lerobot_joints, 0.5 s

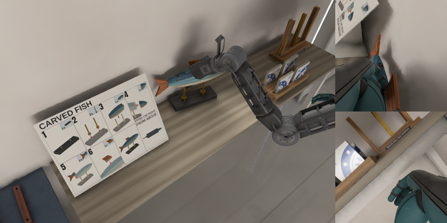R joints -34 41 -66 115 74 70 12, 171 -71 721, 71 67 -22, 70 -72 3, 51, tips 15 14 124, 21 79 126, 4 80 125, -13 80 121. L joints 35 20 9 101 24 -90 85, 664 359 1009, 57 -63 -53, -49 -77 41, 29, tips 19 -17 108, 16 -76 108, 6 -45 62, -10 -44 55. Torso joints 261. Base. Camera 220 1144 1716, 40 -53 -75, -80 -60 0
{"right_j1.pos": -33.7, "right_j2.pos": 40.8, "right_j3.pos": -65.8, "right_j4.pos": 115.2, "right_j5.pos": 73.7, "right_j6.pos": 70.0, "right_j7.pos": 11.9, "right_grip.pos": 53, "right_thumb_x.pos": 15.1, "right_thumb_y.pos": 14.1, "right_thumb_z.pos": 124.2, "right_index_x.pos": 20.9, "right_index_y.pos": 79.3, "right_index_z.pos": 125.6, "right_middle_x.pos": 4.4, "right_middle_y.pos": 80.1, "right_middle_z.pos": 125.3, "right_ring_x.pos": -12.7, "right_ring_y.pos": 79.8, "right_ring_z.pos": 121.5, "left_j1.pos": 34.6, "left_j2.pos": 20.3, "left_j3.pos": 8.7, "left_j4.pos": 101.0, "left_j5.pos": 24.0, "left_j6.pos": -89.8, "left_j7.pos": 84.5, "left_grip.pos": 30, "left_thumb_x.pos": 19.3, "left_thumb_y.pos": -16.7, "left_thumb_z.pos": 107.7, "left_index_x.pos": 16.4, "left_index_y.pos": -75.5, "left_index_z.pos": 107.6, "left_middle_x.pos": 6.1, "left_middle_y.pos": -45.4, "left_middle_z.pos": 62.3, "left_ring_x.pos": -9.9, "left_ring_y.pos": -43.6, "left_ring_z.pos": 55.4, "t1.pos": 261.4, "forward.pos": 0.0, "left.pos": 0.0, "turn_left.pos": 0.0}

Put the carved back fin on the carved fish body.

{"right_j1.pos": -33.8, "right_j2.pos": 40.9, "right_j3.pos": -65.8, "right_j4.pos": 115.3, "right_j5.pos": 73.7, "right_j6.pos": 70.1, "right_j7.pos": 12.0, "right_grip.pos": 53, "right_thumb_x.pos": 15.0, "right_thumb_y.pos": 14.2, "right_thumb_z.pos": 124.2, "right_index_x.pos": 20.9, "right_index_y.pos": 79.2, "right_index_z.pos": 125.5, "right_middle_x.pos": 4.4, "right_middle_y.pos": 79.9, "right_middle_z.pos": 125.3, "right_ring_x.pos": -12.6, "right_ring_y.pos": 80.2, "right_ring_z.pos": 121.5, "left_j1.pos": 34.5, "left_j2.pos": 20.2, "left_j3.pos": 8.7, "left_j4.pos": 100.9, "left_j5.pos": 24.2, "left_j6.pos": -90.0, "left_j7.pos": 84.7, "left_grip.pos": 38, "left_thumb_x.pos": 18.0, "left_thumb_y.pos": -11.3, "left_thumb_z.pos": 110.8, "left_index_x.pos": 15.7, "left_index_y.pos": -80.8, "left_index_z.pos": 110.4, "left_middle_x.pos": 6.1, "left_middle_y.pos": -45.4, "left_middle_z.pos": 62.2, "left_ring_x.pos": -9.9, "left_ring_y.pos": -43.7, "left_ring_z.pos": 55.4, "t1.pos": 261.3, "forward.pos": 0.0, "left.pos": 0.0, "turn_left.pos": 0.0}
